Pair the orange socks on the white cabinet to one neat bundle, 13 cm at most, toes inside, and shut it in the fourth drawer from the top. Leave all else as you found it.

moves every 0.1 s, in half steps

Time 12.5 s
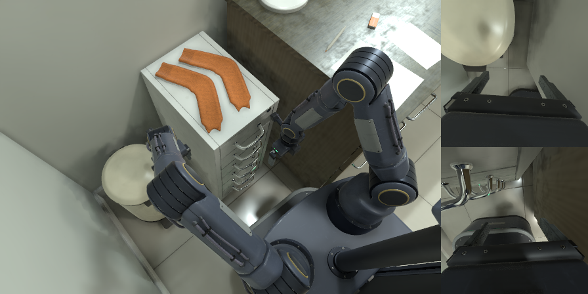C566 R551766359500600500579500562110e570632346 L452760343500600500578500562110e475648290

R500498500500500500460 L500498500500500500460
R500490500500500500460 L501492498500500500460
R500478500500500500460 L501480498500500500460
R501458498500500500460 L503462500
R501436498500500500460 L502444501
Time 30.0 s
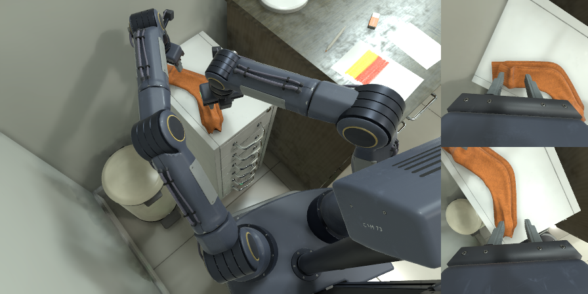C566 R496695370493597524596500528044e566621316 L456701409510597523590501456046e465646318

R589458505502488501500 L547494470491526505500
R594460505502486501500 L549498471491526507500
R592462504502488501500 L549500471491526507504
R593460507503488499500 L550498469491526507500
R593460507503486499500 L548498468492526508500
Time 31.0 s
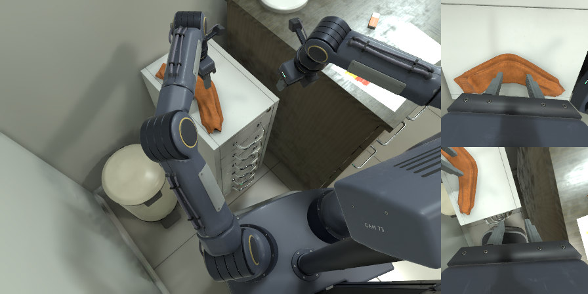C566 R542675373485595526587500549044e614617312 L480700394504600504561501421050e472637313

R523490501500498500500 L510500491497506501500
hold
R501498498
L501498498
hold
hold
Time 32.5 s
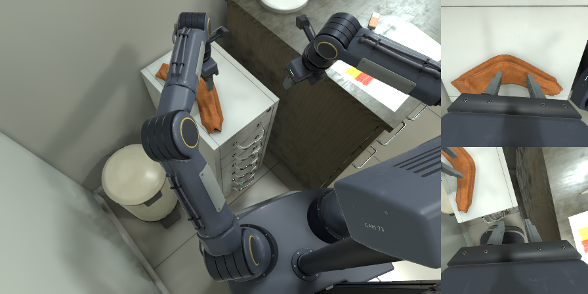C566 R545674374485595526587500550044e617617312 L482701393504600503559500419053e472637313

L502532490500502500500
L501544487
L503544488
L503538488
L503526493
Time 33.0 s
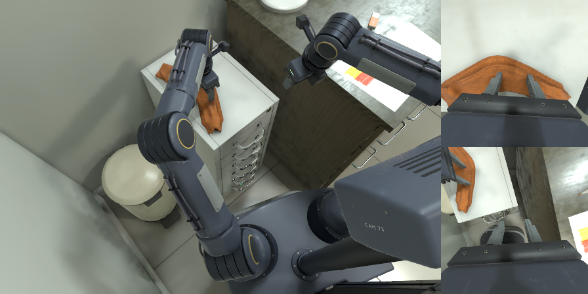C566 R545674374485595526587500550044e617617312 L482712390504600503558500418053e471637312

L502516496500502500497
L502514496500502500500
hold
L501512498498500499496
L501510498498500499510
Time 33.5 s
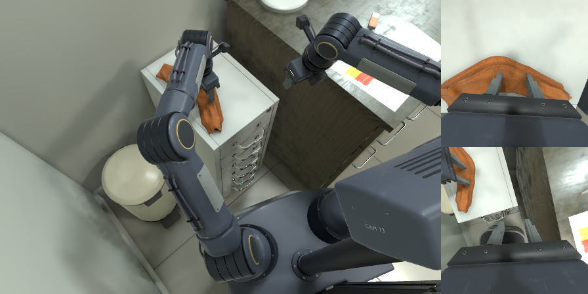C566 R545674374485595526587500550044e617617312 L482712390504600503557500418049e470637312

L501510498500500500490
L501510498500500500490
L501510498500500500490
L501508498500500500490
L499510497500500500490
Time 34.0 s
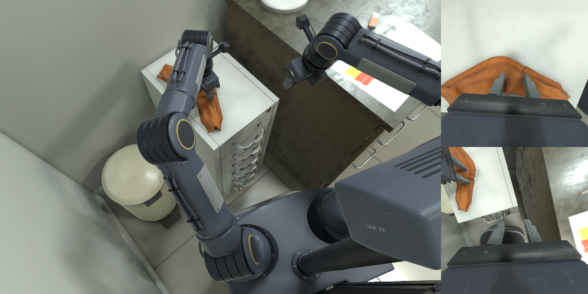C566 R545674374485595526587500550044e617617312 L482712390504600503558501418040e470637312

L499510497500500500490
L501510498500500500490
L501508498498500499490
L501510498498502499490
L501510498500502500490
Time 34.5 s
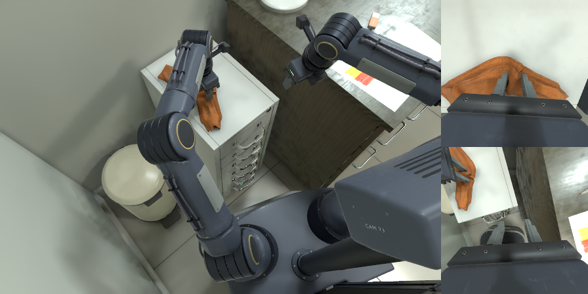C566 R545674374485595526587500550044e617617312 L482712390504600503557500418029e470637312

L501510498500500500490
L499510497500500500490
L499510497500500500490
L499510497498500499490
L501510498498500499490
L501510498500500500494
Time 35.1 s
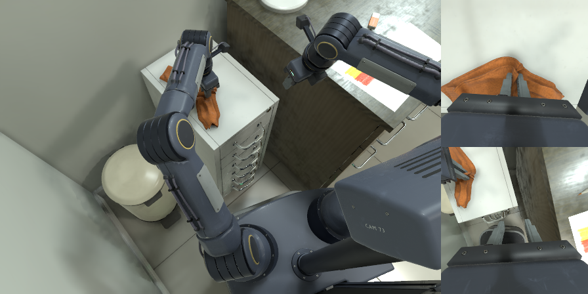C566 R545674374485595526587500550044e617617312 L482712390504600503557500418011e470637312

L501510498500500500494
hold
hold
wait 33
L502494496501500498500
L504484495502498494500
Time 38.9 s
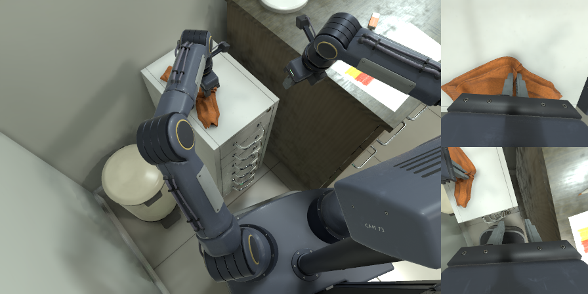C566 R545674374485596526587500550044e617617312 L483711390505600504558500418006e470637312

L507462494506498492500
L509440493509496489500
L512420492513496484500
L514412488514496482500
L517410481514494482500
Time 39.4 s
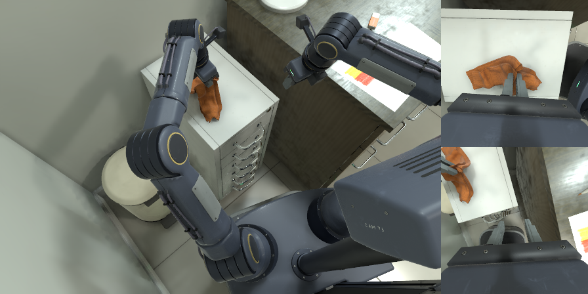C566 R545674374485595526587500550044e617617312 L485692388518597515561501421006e468632303

L522414474511494483500
L525416467511494483500
L528416464514494482500
L524428464511496485500
L522438468510496487500
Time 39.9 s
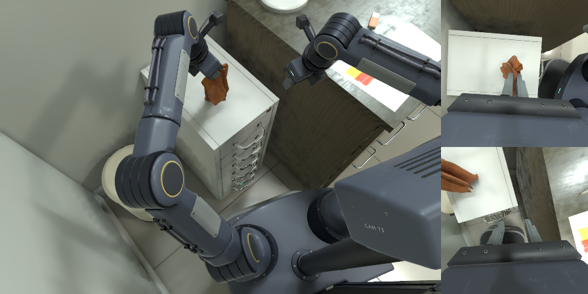C566 R545674374485595526587500550044e617617312 L492671379531591526565500424006e468625287

L516458478507498490500
L511472485505498493500
L505486493
hold
hold
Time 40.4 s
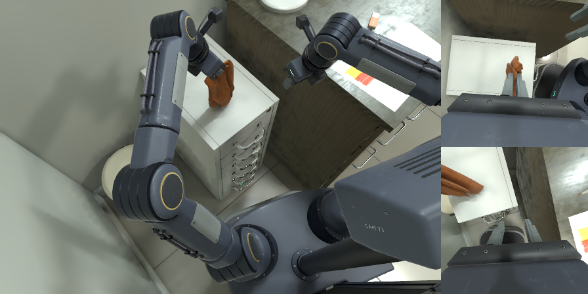C566 R545674374485595526587500550044e617617312 L494666377534589530566500425006e469623282

hold
hold
hold
hold
hold
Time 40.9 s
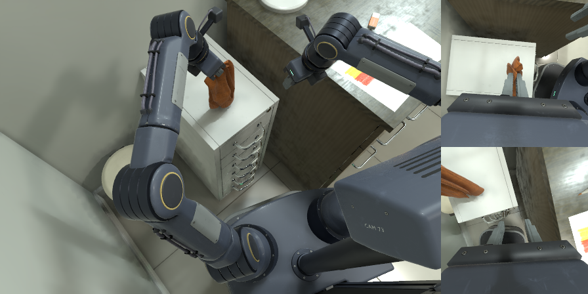C566 R545674374485595526587500550044e617617312 L494666377534589530566500425006e469623282

hold
hold
hold
hold
hold
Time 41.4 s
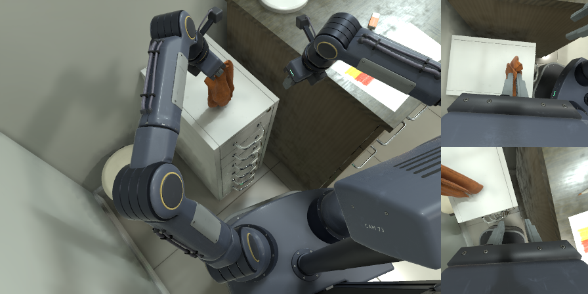C566 R545674374485595526587500550044e617617312 L494666377534589530566500425006e469623282

hold
hold
hold
L496504505498500499500
L488512512496500498500
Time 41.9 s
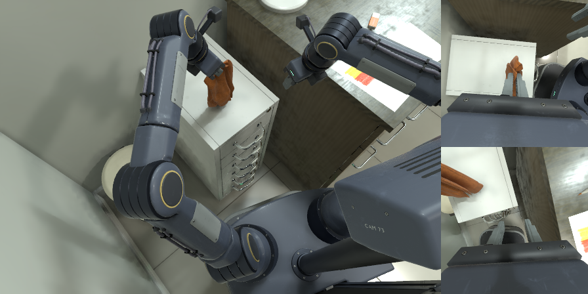C566 R545674374485595526587500550044e617617312 L493667378534589529566499425006e469623282

L479524524494500498500
L471534533493500497500
L462546543493500495500
L458552547495500496500
L456556549498500499500
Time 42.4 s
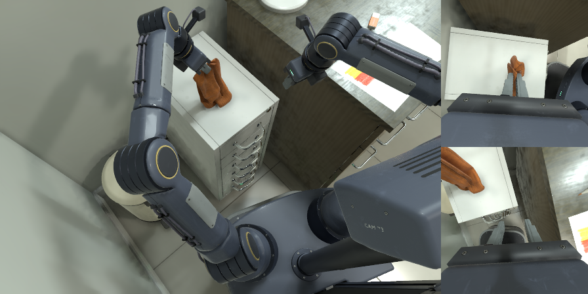C566 R545674374485595526587500550044e617617312 L483679388537590524566493425006e465630295

L460554544503500503500
L471548533511500509500
L480540522516500513500
L496528505519498517500
L509520489522498520500
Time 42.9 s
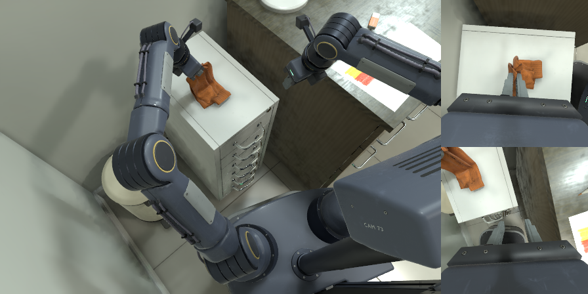C566 R545674374485596526587500550044e617617312 L478690395528590535566509425006e463632298

L522518473526500522500
L530520465526500522500
L533524462524500521500
L534530460520500519500
L531532463517500516500
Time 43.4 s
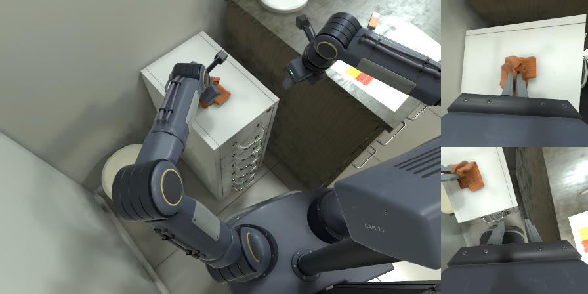C566 R545674374485596526587500550044e617617312 L486697385511584553561536430006e468624282

L530532465516500513500
L525528472513500510500
L518524477508500508490
L513518484505500504500
L508510491503500503522
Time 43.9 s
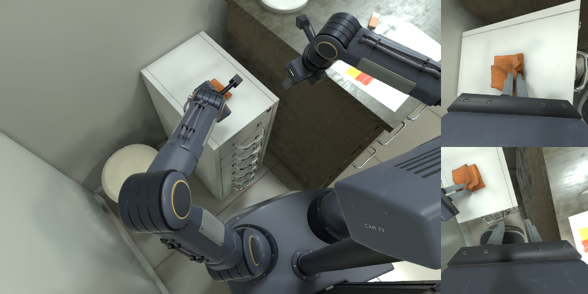C566 R545674374485596526587500550044e617617312 L491704380505580560559546434006e473621277

L505504493
hold
hold
hold
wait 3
L500492496
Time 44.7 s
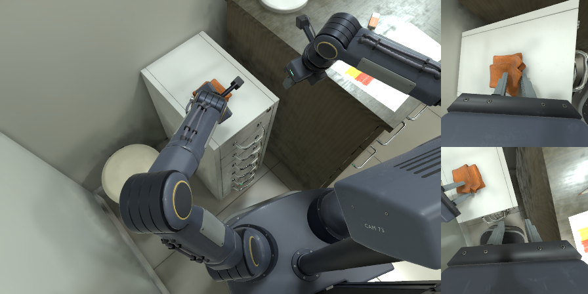C566 R545674374485595526587500550044e617617312 L492705379504579561558547434028e473620277

L498482488500500500511
L499470482
L498462480496500500529
L495462485489498500500
L492470494484498497540
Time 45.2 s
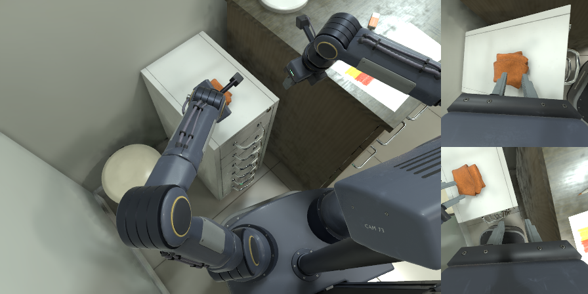C566 R545674374485595526587500550044e617617312 L491698375504581559558546433032e473620270

L492484508476498496535
L490494518469496496539
L491498522467494497500
L491500522468496498528
L492502525467496497500
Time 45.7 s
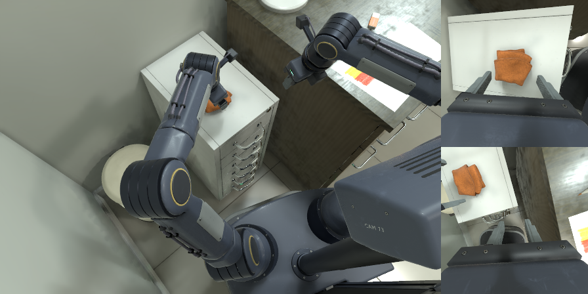C566 R545674374485595526587500550044e617617312 L488695380506594534562523425107e472623284

L490502524467494497500
L491500522470494498500
L493498517477496499500
L495500511484498497500
L497500507490498498500
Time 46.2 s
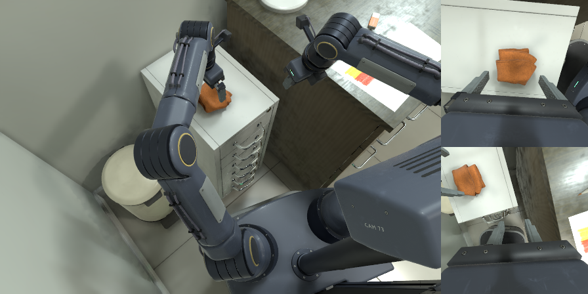C566 R545674374485595526587500550044e617617312 L486695385507599509566502424110e473629302

L498498504494500500500
L500498500
hold
hold
L501508498
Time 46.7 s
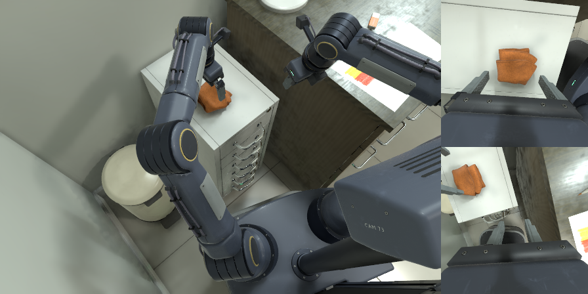C566 R545674374485595526587500550044e617617312 L486695386508599507565500424110e473630304

L502518496502498501500
L502530494
L502536494
L502544494
L502546496
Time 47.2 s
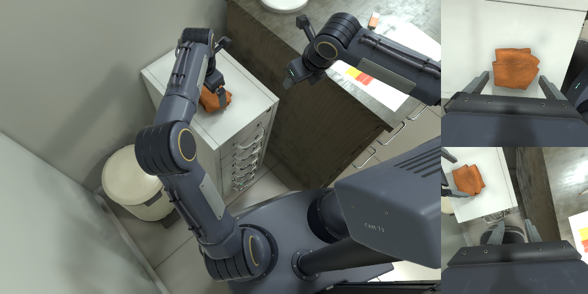C566 R545674374485595526587500550044e617617312 L486704385507599507566501425110e472631304

L501542498
L501532498
L501522498
L500512500
L500506500
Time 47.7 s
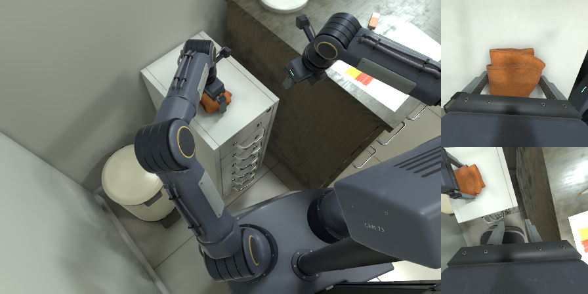C566 R545674374485595526587500550044e617617312 L486712385507599507566501425110e472632306

hold
hold
L499498497500500500490
L501498498500500500490
L501498498500498500490
L501498498500500500490
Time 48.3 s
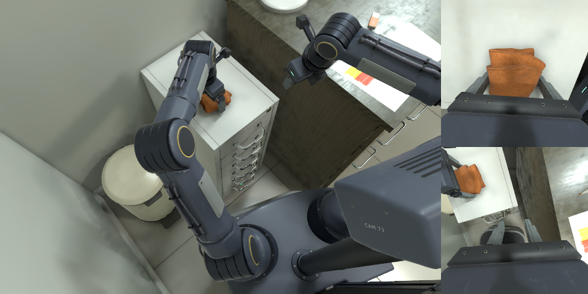C566 R545674374485595526587500550044e617617312 L486713385507599507567500425100e472632306

L501498498500500500490
L500498500500500500490
L500498500500500500490
L501500498500500500490
L501500498500500500490
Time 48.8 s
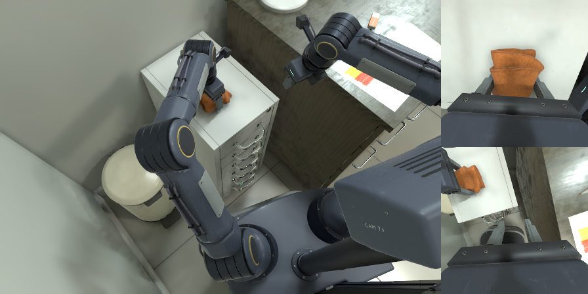C566 R545674374485595526587500550044e617617312 L486713385507599507566500425076e472632306

L500498500500500500490
L500498500500500500490
L501498498500500500490
L499498497500500500490
L499498497502500501490
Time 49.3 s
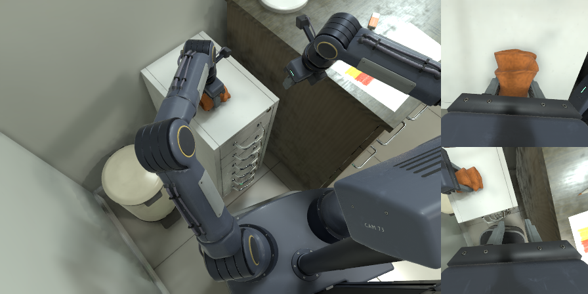C566 R545674374485595526587500550044e617617312 L486712385508599507566500425051e472632306

L501500498502500501490
L501500498500500500490
L500498500500500500490
L500498500500500500490
L501500498500500500493
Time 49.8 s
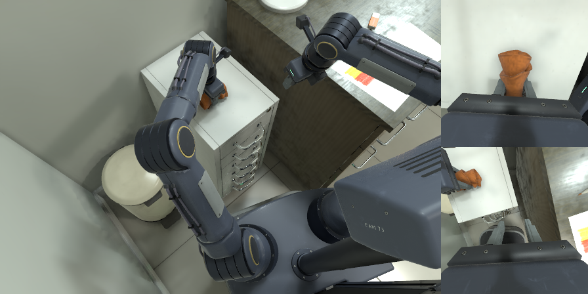C566 R545674374485595526587500550044e617617312 L486712385507599507566501425028e472632306

L501500498
hold
hold
L501490498
L501478498
L500460500
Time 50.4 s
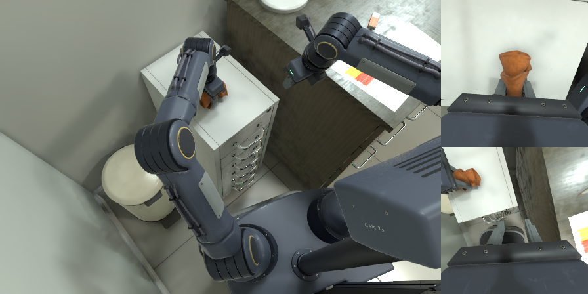C566 R545674374485595526587500550044e617617312 L486710385507599507566500425026e472632305

L501448498
L501440498
L503442499
L503456499
L501474498
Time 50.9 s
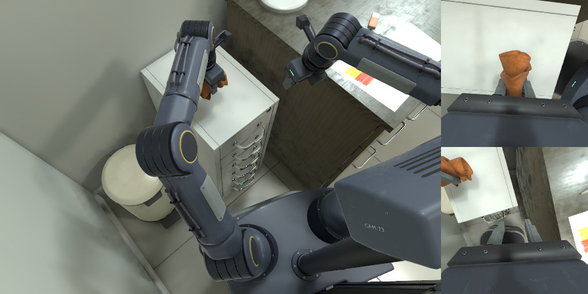C566 R545674374485595526587500550044e617617312 L487696385507599507566501425026e473630303

L501486498
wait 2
L500498500
hold
B499500501
B498500502
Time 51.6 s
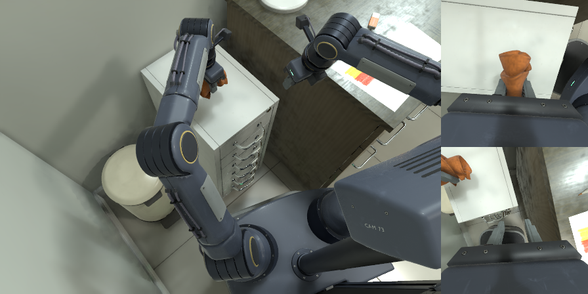C566 R545674373485595526586500550044e617617312 L486695384507599507567500425026e473630303

B496499503
B495499504
B493498505
B492498506
B491498508
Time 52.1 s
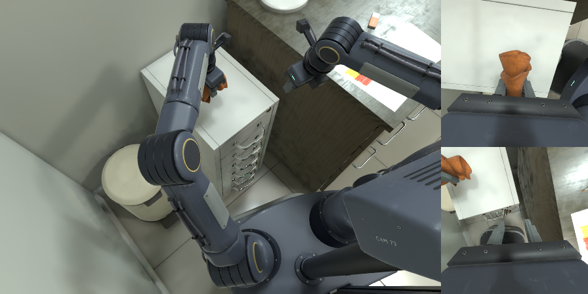C566 R545674370484595525586500552044e618617311 L486695380507599507568501427026e475630299

B491498508
B490498508
B490498508
B490498508
B490498508
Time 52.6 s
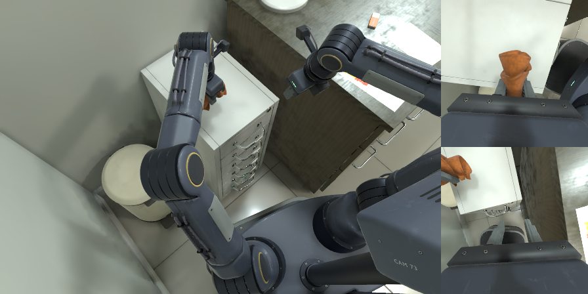C566 R545674365484595525584500554044e620617308 L486695373507599508570500429026e477630292

B491498507
B492498506
B493498506
B495499505
B497500503
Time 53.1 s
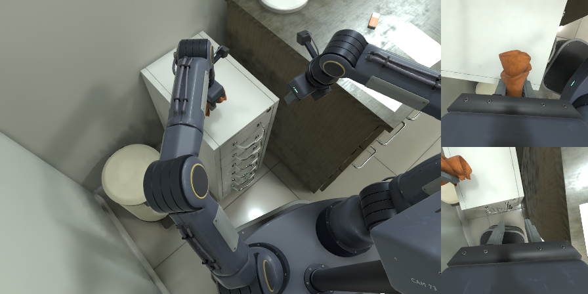C566 R545674362483595524583500556044e621617306 L486695369507599508572501430026e479630287

B498500502
B497499502
B490498508
B477495518
B463491530
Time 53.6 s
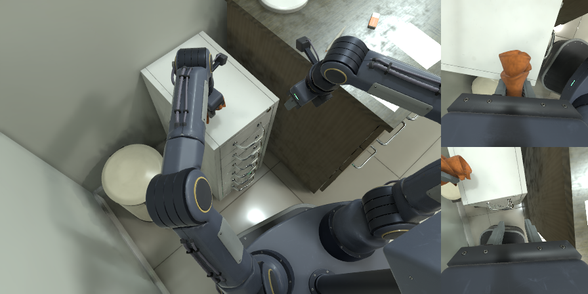C566 R545674356482596524580500559044e623617304 L486695360507599508574500433025e481630280

B453488539
B446486545
B443486546
B443486547
B447487544
